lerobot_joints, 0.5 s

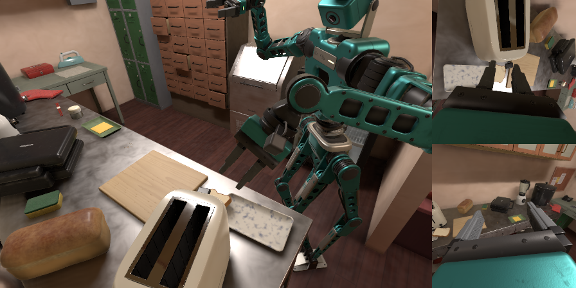R joints 43 62 10 128 -109 68 7, 447 -293 489, 93 36 -7, 37 -89 26, 94. L joints 103 85 -89 107 -101 70 79, 491 438 258, 60 2 -80, 66 -58 48, 36. Torso joints 226. Camera 541 773 589, -4 -80 -59, -99 10 -6
{"right_j1.pos": 43.1, "right_j2.pos": 62.3, "right_j3.pos": 10.2, "right_j4.pos": 128.3, "right_j5.pos": -108.7, "right_j6.pos": 67.6, "right_j7.pos": 6.9, "right_grip.pos": 100, "left_j1.pos": 103.1, "left_j2.pos": 85.0, "left_j3.pos": -88.7, "left_j4.pos": 107.4, "left_j5.pos": -100.5, "left_j6.pos": 69.7, "left_j7.pos": 79.2, "left_grip.pos": 38, "t1.pos": 225.7}

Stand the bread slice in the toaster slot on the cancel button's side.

{"right_j1.pos": 43.1, "right_j2.pos": 62.3, "right_j3.pos": 10.2, "right_j4.pos": 128.3, "right_j5.pos": -108.7, "right_j6.pos": 67.6, "right_j7.pos": 6.9, "right_grip.pos": 100, "left_j1.pos": 95.8, "left_j2.pos": 97.9, "left_j3.pos": -94.9, "left_j4.pos": 114.7, "left_j5.pos": -83.4, "left_j6.pos": 43.5, "left_j7.pos": 65.9, "left_grip.pos": 38, "t1.pos": 225.7}
